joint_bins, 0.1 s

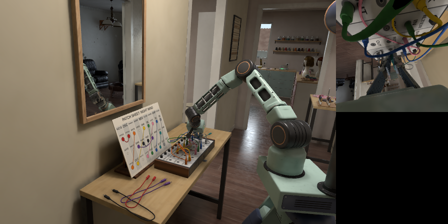R joints 70 51 36 102 -97 61 132, 340 -531 895, -19 -68 -71, 96 -28 0, 11. Torso joints 362. Base. Camera 430 883 1450, 8 -96 -28, -100 -9 3

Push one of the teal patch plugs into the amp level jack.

129 130 129 128 126 129 129 9 128 128 128 128
